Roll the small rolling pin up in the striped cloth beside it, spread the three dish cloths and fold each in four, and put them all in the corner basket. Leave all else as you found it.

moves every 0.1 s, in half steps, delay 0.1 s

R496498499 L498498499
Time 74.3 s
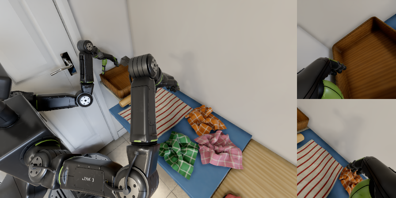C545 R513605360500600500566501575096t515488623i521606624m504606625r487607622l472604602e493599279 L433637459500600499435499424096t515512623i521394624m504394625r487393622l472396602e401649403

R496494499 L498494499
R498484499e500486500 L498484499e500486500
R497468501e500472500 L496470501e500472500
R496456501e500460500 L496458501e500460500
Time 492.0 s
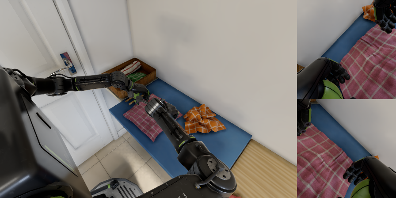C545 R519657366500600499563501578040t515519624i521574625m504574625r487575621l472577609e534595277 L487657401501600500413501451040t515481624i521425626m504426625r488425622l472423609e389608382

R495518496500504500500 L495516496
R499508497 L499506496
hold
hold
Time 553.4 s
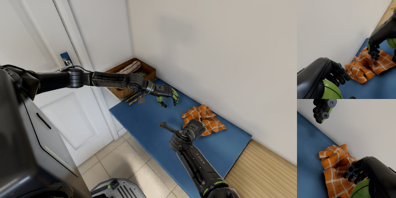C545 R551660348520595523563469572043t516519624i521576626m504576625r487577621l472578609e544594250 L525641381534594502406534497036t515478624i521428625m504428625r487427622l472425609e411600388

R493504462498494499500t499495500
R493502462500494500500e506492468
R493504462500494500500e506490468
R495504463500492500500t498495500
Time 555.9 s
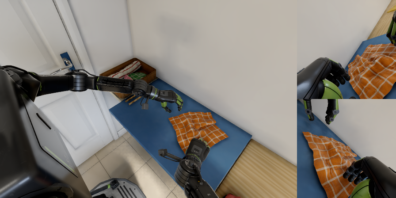C545 R547660325516595526552469580044t515517624i521576626m504576625r487577621l472578609e546589226 L532648376539592499408539501036t515478624i521428625m504428625r487427622l472425609e417604385

L523528480501506496500
L516528488
L511530493499502497500
L507524498
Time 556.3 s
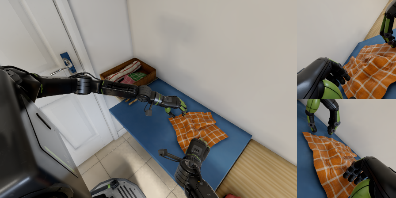C545 R547660325516595526552469580044t515517625i521576626m504576625r487577621l472578609e546589226 L537655373541591498409541504036t515478624i521428625m504428625r487427622l472425609e421606382

L504518499
hold
L499502497
hold
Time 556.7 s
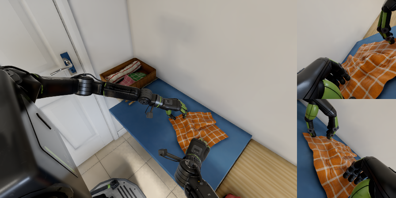C545 R547660325516595526552469580044t515517625i521576626m504576625r487577621l472578609e546589226 L538658373541591498409541505036t515478624i521428625m504428625r487427622l472425609e422606381

hold
Rt500495500
hold
L496498501
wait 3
L498502499
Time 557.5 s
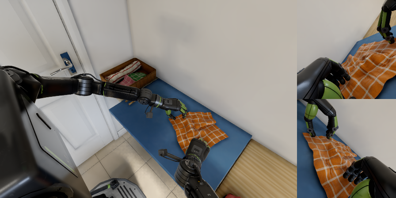C545 R547660325516595526552469580044t515517624i521576626m504576625r487577621l472578609e546589226 L537658373541591498409541505036t515478624i521428625m504428625r487427622l472425609e422606381

L498504499
L499506497
L499508497
L498506499
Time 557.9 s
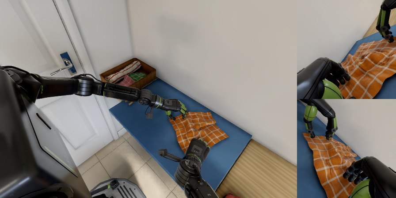C545 R547660325516595526552469580044t515517624i521576626m504576625r487577621l472578609e546589226 L537659373541591498409541505035t515478624i521428625m504428625r487427622l472425609e423606381

L498504499
L498504499t500502501
L498504499t500503501
hold
Lt500504501
R497506497 L496504499t500505501
R493504496500498500500 L489504496500498500500
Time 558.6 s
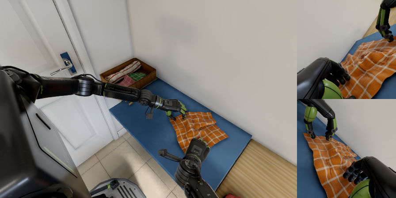C545 R547660325517595526552469580044t515517624i521576626m504576625r487577621l472578609e546589226 L537659373541591498409541505034t515476624i521428625m504428625r487427622l472425609e423606381

R489504494500496500500 L478504495500494500500
R483504495500494500500t500494500 L464504493500492500500t500506500
R477504495500494500500 L457504490500490500500t500507500
R475504494500494500500e500500500 L455504490500490500500t500508501
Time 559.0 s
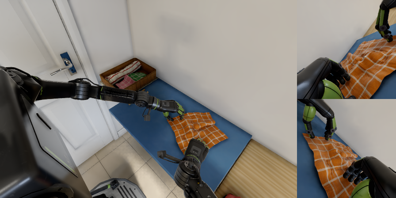C545 R545660324516595526549469582044t514517624i521576626m504576625r487577621l472578609e546589225 L532659371541591500409541500034t515477624i521428625m504428625r487427622l472425609e415613377

R475504494500492500500t501495500 L454504492500490500500
R477504495500492500500 L456504492502490501500t500507501
R477504495500494500500 L456504492499490502500
R475504494500494500500t502496501 L454504492499490502500t501508501
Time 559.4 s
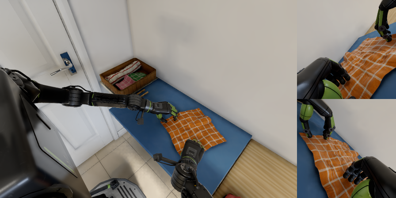C545 R541660323514595527545469584045t514516624i521576626m504576625r487577621l472578609e546589225 L524659370541591503409541495035t515478624i521428625m504428625r487427622l472425609e408617374

R475504494500492500500 L454504492500490500500
R476504497500492500500t502496501 L455504490500488500500e457518476
R478504497500492500500t502496501 L456506488500488500500
R476504497500492500500 L456506488500488500500
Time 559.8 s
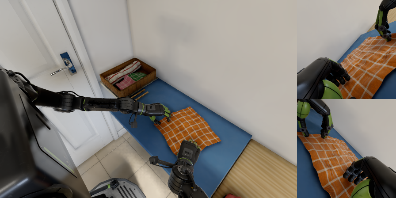C545 R536660323513595528541469586044t514517624i521576626m504576625r487577621l472578609e545589224 L515659368541591506410541487036t515479624i521428625m504428625r487427622l472425609e399621369

R476504497500492500500 L456506488499488502500
R478504497500492500500 L456504488501486503500
R478506497500492500500 L456504488502486501500
R478506497500494500500t502496500 L456504488500488500500
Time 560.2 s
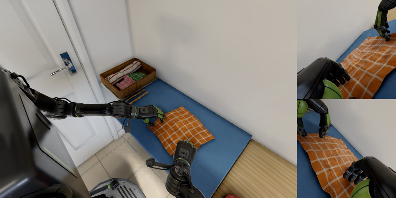C545 R532660323511595529535469588044t515517625i521576626m504576625r487577621l472578609e545589224 L506659365540591510411541478036t516479625i521428625m504428625r487427622l472425609e389626360

R476504497500494500500 L457504489500488500500t499507500
R478504497500492500500 L459504489500488500500
R480504498500492500500 L464504488500488500500
R484504497 L470504490499490502500t499506501
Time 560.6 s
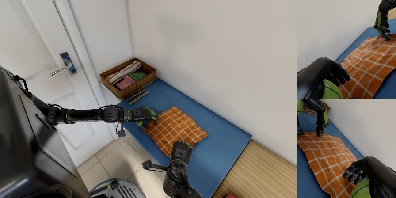C545 R528660322510595529530469590044t515517624i521576626m504576625r487577621l472578609e545589224 L498659362539591513414541471037t515480624i521428625m504428625r487427622l472425609e382628352

R488504498500496500500 L477504495
R492504498 L486504498500496500500t500505501
hold
hold
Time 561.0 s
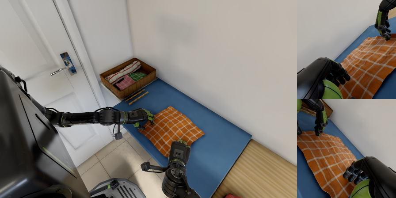C545 R527660322510595529529469591044t515517624i521576626m504576625r487577621l472578609e545589223 L495659362539591514415541468036t515479624i521428625m504428625r487427622l472425609e379629349

hold
R496494499 L496494499t500510500i500496500m500496500r500496500l500496500
R496482499e508486502 L497482501t500511500
R503468503497504501500 L503470505499500504500t500509500
R509464511495510503500t499502500 L512464510498496508500t500499500
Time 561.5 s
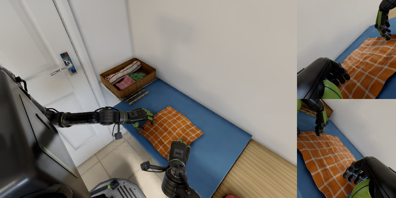C545 R527658322509595529529470591047t516514625i521576626m504576625r487577621l472578609e546587224 L495657362538591514414540468049t515488625i521424625m504425625r487424622l472421609e380628351

R518470523490516505500t499503500 L522470516493492515500t500495500
R526480531485520508500t499503500 L533482521491490520500t500494500
R531484535481522507500t499502500 L538486527490490524500
R531486535481524507500 L536488526490490524500
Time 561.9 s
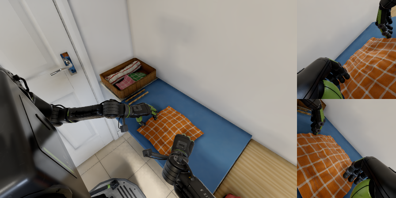C545 R531653327508598519542479589045t516516625i521576626m504576625r487577621l472578609e549583233 L500652365526596511412528461046t515484625i521424625m504424625r487423622l472421609e394629356

R529490534482524509500 L534492526491490522500
R526498531484522510500e505486556 L534500524491490520500
R523508526487518508500e503488551 L531508522492492518500
R522514524489516507500e499498544 L527514521493494515500
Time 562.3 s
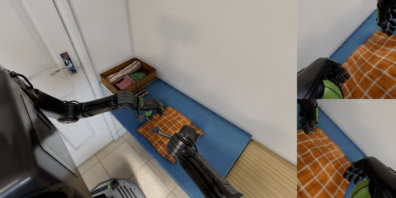C545 R538652334504600506557493582044t515517625i521576626m504576625r487577621l472578609e550581245 L508652371509599505412510453045t515483625i521424625m504424625r487423622l472421609e409627359

R515516519492512506500 L522516517494494511500
R510510514494508504500 L515510513495496509500
R504504506497506501500 L506504506
hold
